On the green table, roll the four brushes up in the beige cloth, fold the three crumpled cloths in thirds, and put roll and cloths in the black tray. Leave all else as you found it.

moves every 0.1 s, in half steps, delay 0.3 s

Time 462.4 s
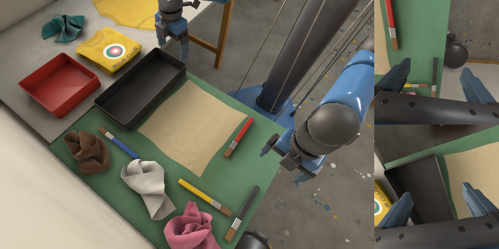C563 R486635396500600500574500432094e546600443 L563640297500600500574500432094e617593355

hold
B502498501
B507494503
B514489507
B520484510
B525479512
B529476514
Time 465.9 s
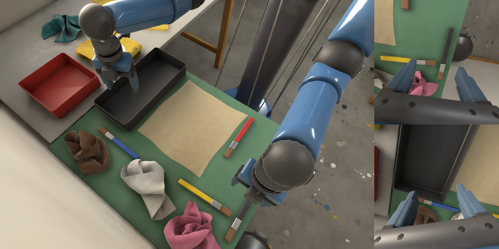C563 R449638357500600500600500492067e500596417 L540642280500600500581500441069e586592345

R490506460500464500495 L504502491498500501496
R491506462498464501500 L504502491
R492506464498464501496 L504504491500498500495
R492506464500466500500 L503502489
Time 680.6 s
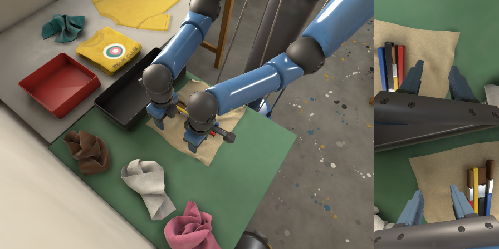C563 R479667342501600502559497581048e510606412 L508667320501600502441502419045e574602359

hold
L500498500
R502498504500500500497
R501500502
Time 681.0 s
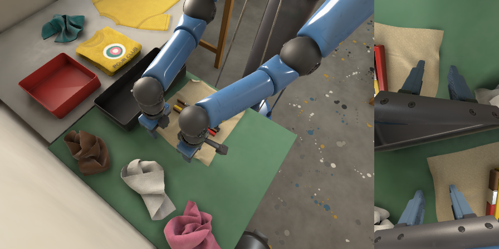C563 R475671337501600502559498581048e508604408 L505671316502600502441503419045e571600356

hold
R499502498 L500502500
R499506498 L499508498
R499512498 L499512498
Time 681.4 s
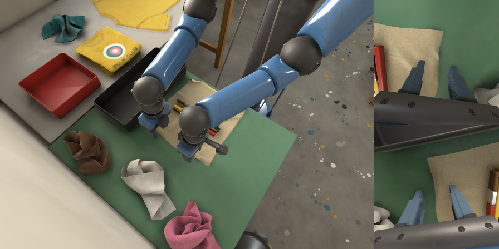C563 R475671337501600502559498581048e508604408 L505671316501600502441502419045e571600356

R499514498 L499512498
R499512498 L499512498
R499506498 L499508498
hold
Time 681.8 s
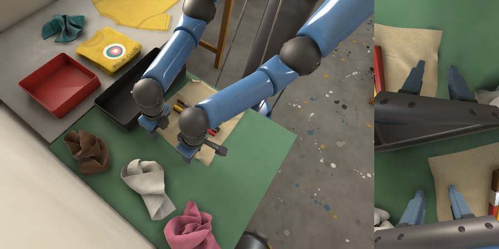C563 R475672337501600502559498581045e507603407 L504672315501600502441502419045e570599356

hold
hold
R500500500 L501502502
R500504500 L501504502
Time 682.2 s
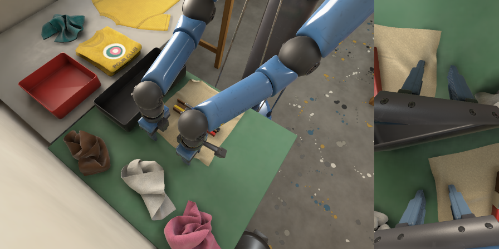C563 R474674336501600502559498581045e507603407 L504674315501600502441502419045e570599355

R500504500 L500506500
R500504500 L500506500
R500504500 L500504500
R500506500 L500504500
R500508500 L500506500
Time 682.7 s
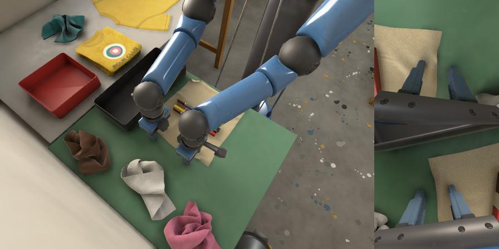C563 R475675336501600502559498581045e507603407 L504675315501600502441502419045e570599355

R500508500500500500496 L500506500500500500496
R501508502
R502508504 L502506504
R503508505 L503506505
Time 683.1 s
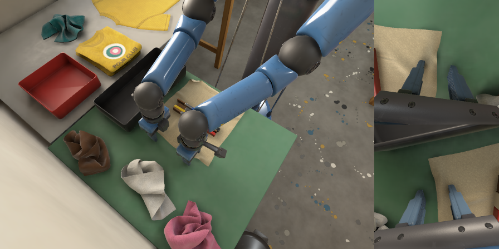C563 R475675336501600502559498581045e507603406 L504675315501600502441502419045e569598355

R504508507500500500496 L505506504500500500496
R504508507 L505506504
R504506507500500500496 L505506504500500500496
R505506509 L506506506
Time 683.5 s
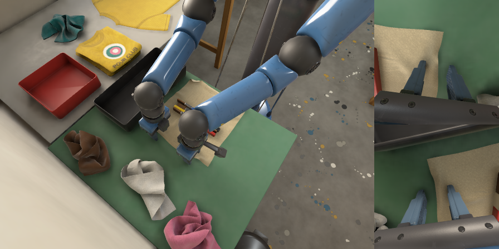C563 R475675337501600501559498581041e507603407 L504675316501600502441502419041e570599356

R506508506500500500496 L505506504500500500496
R506508506 L505506504
R504506507500500500496 L505506504500500500496
R504508507 L506504506
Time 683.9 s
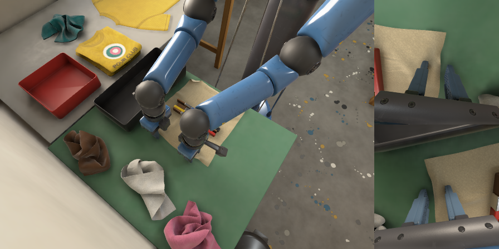C563 R475675338501600501559498581033e508604408 L505675316501600502441502419033e571600356

R503508505500500500496 L505506504500500500496
R505508509 L505506504
R505508509502500499496 L505506504500500500496
R505508509 L506506506
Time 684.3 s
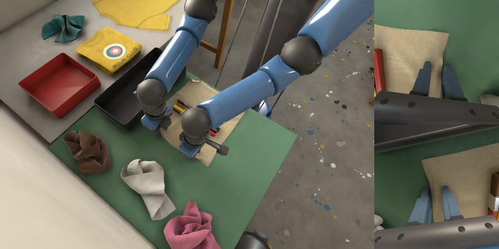C563 R476675339501600501559498581021e509605410 L506675318501600502441502419021e572601357

R504508507500500500496 L503506505500500500496
hold
R502506504502500499497 L501508502500500500497
R502508504502500499500
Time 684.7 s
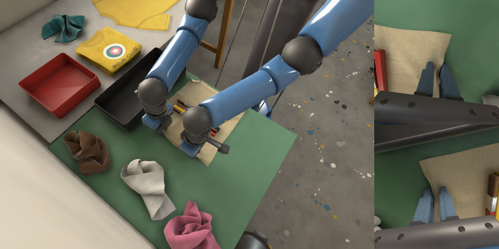C563 R477675340501600502559498581012e509605411 L507675318501600502441502419013e573601358

R501508502500500500497 L500506500500500500497
hold
L500506500500500500497
hold
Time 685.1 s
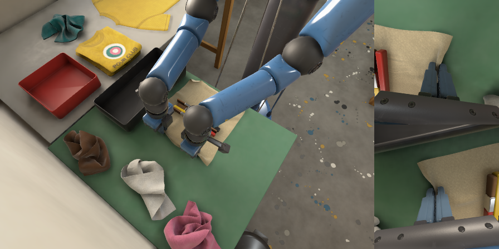C563 R477675340501600501559498581007e509605411 L507675319501600501441501419008e573602358

hold
L500506500502500499506
R501502502 L501502502
R503484505 L505484504500500500500
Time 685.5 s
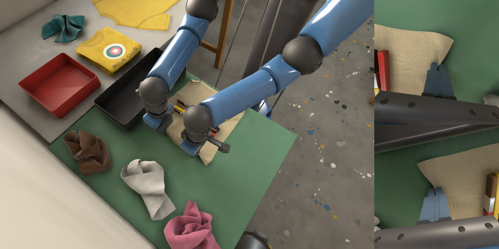C563 R477675340501600501559499581002e510605411 L507675319501600501441501419002e573602358

R507464510 L507464508498500501500
R510452515497500504500 L509452513496500502500
R515452519496500505500 L512450518495500503500
R517456523493500504500 L517456523494500506500
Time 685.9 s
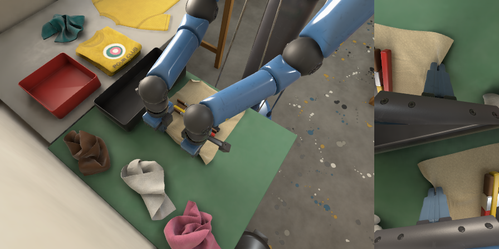C563 R477673341501600501559498581002e510606412 L507673319501600501441502419002e574602359

R519460526492500507500 L519462526492500507500
R522468527490500507500 L522468527490500507500
R523476531489500508500 L523474531489500508500
R524480535489500508500 L524480535489500508500
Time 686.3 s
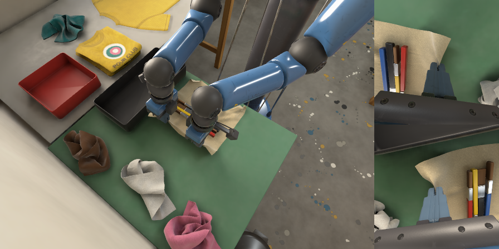C563 R481663345498600497559504581002e513609419 L510663323497600497441496419002e580606364

R526482536487500509500 L527482538486500508500
R527488538487500509500 L527488538487500509500
R527496538485500510500 L526496536485500510500
R527504538483500511500 L526504536485500510500
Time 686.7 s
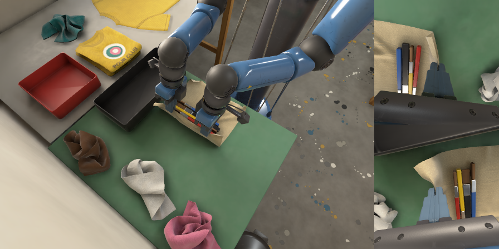C563 R486657352491599488558515580002e519612431 L515657330491599488441485420002e590610371

R526510536483500511500 L527510538483500511500
R525514534484500513500 L526514536483500514500
R525518534483500514500 L524518532483502514500
R524526532482500512500 L523526531483500514500
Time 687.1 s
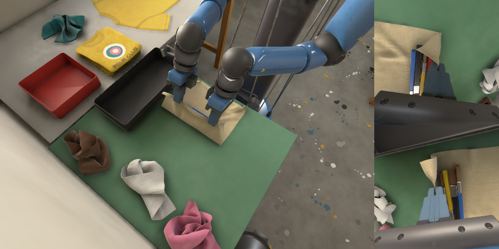C563 R492657360483596477556529577002e526614447 L521656339483596477443471423002e603613378

R520530528482500512500 L521530530482500512500
R517534523483500511500 L517534523483500511500
R513536516487500509500 L511536517488500511500
R507536510490500507500 L507536510490502507500
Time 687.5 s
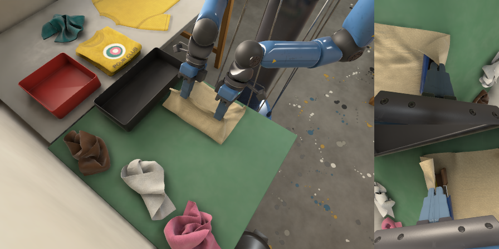C563 R497661368473590465553544572002e530612464 L527661346474590464447455428002e619613383

R503532505492500507500 L505532504493500504500
R502526504493500504500 L501524502496500505500
R501518502 L501518502497500504500
R501508502 L501510502498500501500
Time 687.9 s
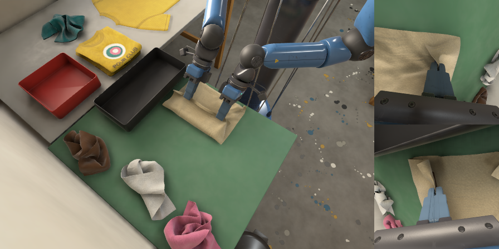C563 R500669371467584457549554568002e529609474 L529669349468584456450445433002e627612384

R500502500
hold
hold
R501498502500500500508 L501500502500500500510
